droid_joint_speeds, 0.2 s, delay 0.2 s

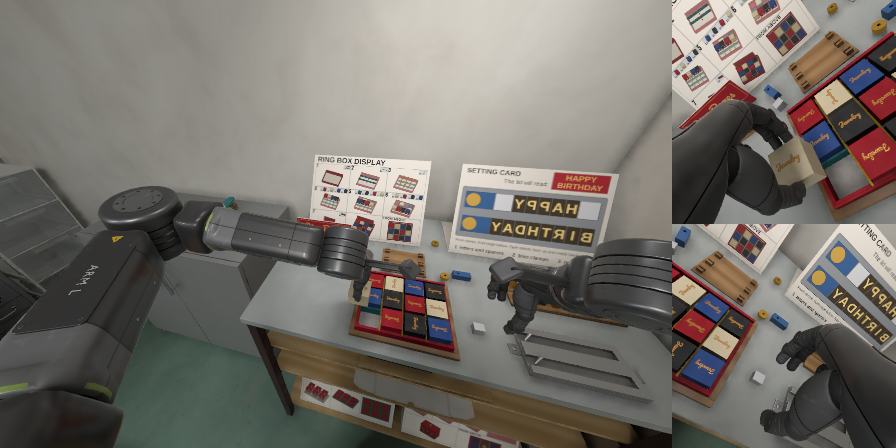R joints 112 60 -99 131 -114 78 -105, 428 -205 171, -1 0 -100, 100 -1 -1, 54, tips 15 12 124, 24 81 126, 7 81 125, -10 40 66, -21 39 60. L joints 101 32 -98 118 55 -82 90, 465 63 115, 0 0 -100, -100 2 0, 44, tips 15 -17 124, 24 -75 125, 7 -75 125, -10 -41 57, -22 -41 52. Torso joints 255. Base. Head 15 31. Camera 116 22 541, 79 22 -58, 26 -97 -2

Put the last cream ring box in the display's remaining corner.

[0.00, 0.00, 0.00, 0.00, 0.00, 0.00, 0.00, 0.44, 0.000, 0.000, 0.000, 0.000, 0.000, 0.000, 0.000, 0.000, 0.000, 0.000, 0.000, 0.000, 0.000, 0.000, 0.000, -0.09, -0.08, -0.05, -0.02, -0.11, -0.01, 0.09, 0.70, 0.000, 0.000, 0.000, 0.000, 0.000, 0.000, 0.000, 0.000, 0.000, 0.001, -0.012, -0.008, 0.000, 0.000, 0.000, 0.000, 0.000, 0.000, 0.00, 0.00, 0.00]
